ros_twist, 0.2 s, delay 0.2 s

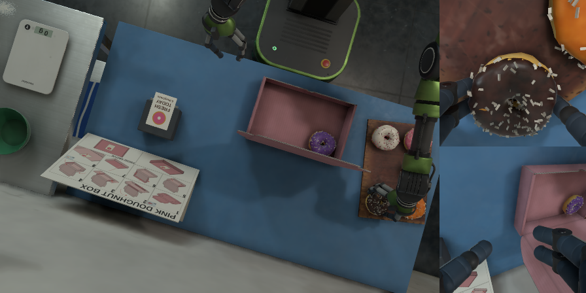R 456 -301 233, 38 40 -83, -17 92 36, 43, tips 0 -30 145, 12 29 147, -12 29 146. L 749 340 28, 14 -15 -98, 71 70 0, 76, tips 0 46 146, 12 -47 147, -12 -46 147. Base. Camera 768 -239 1377, -3 -1 -100, -29 96 0

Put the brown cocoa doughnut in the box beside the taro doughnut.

right_twist: {linear: {x: 0.000, y: 0.000, z: 0.000}, angular: {x: 0.00, y: 0.00, z: 0.00}}
right_gripper: {position: 0.043}
right_thumb: {thumb_x: 0.000, thumb_y: 0.000, thumb_z: 0.000}
right_index: {index_x: 0.000, index_y: 0.000, index_z: 0.000}
right_middle: {middle_x: 0.000, middle_y: 0.000, middle_z: 0.000}
left_twist: {linear: {x: 0.000, y: 0.000, z: 0.000}, angular: {x: 0.00, y: 0.00, z: 0.00}}
left_gripper: {position: 0.070}
left_thumb: {thumb_x: 0.000, thumb_y: 0.005, thumb_z: 0.000}
left_index: {index_x: 0.000, index_y: -0.006, index_z: 0.000}
left_middle: {middle_x: 0.000, middle_y: -0.008, middle_z: 0.000}
cmd_vel: {linear: {x: 0.000, y: 0.000}, angular: {z: 0.00}}
